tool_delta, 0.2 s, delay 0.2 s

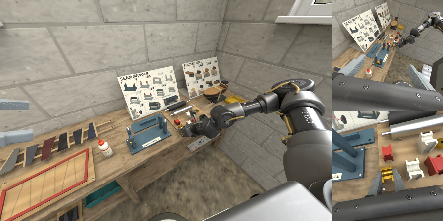R 103 528 449, -40 71 58, 82 0 57, 25. L -297 160 164, 60 51 62, 71 3 -71, 110. Base. Head -17 40. Camera 1377, 0 65 76, 100 0 0

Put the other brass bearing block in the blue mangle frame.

R556501474500500500475 L500500500 B500500500 E499501
